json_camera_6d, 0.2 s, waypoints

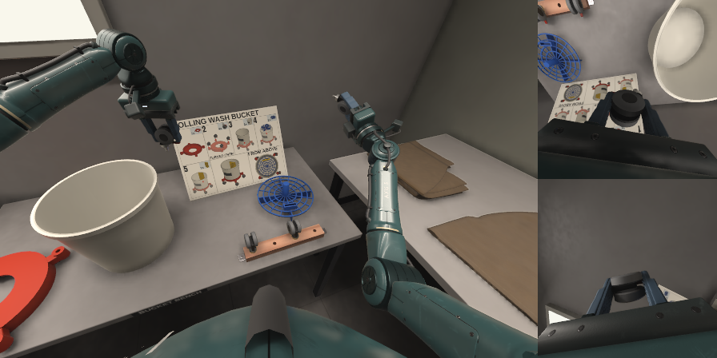R 236 -232 618, -26 -82 51, 33 42 84, 47. L -275 -115 544, 1 62 79, -100 -2 2, 47. Base. Head 0 42. Camera 629, 0 -74 -67
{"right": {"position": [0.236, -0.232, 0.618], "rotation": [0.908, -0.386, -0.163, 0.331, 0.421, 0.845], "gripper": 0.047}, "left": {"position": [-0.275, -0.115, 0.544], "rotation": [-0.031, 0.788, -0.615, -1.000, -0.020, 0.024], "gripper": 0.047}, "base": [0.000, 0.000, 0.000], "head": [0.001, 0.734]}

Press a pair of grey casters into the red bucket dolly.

{"right": {"position": [0.236, -0.232, 0.617], "rotation": [0.908, -0.386, -0.164, 0.331, 0.420, 0.845], "gripper": 0.037}, "left": {"position": [-0.275, -0.115, 0.544], "rotation": [-0.031, 0.788, -0.614, -1.000, -0.020, 0.024], "gripper": 0.037}, "base": [-0.001, 0.003, 0.002], "head": [0.001, 0.732]}
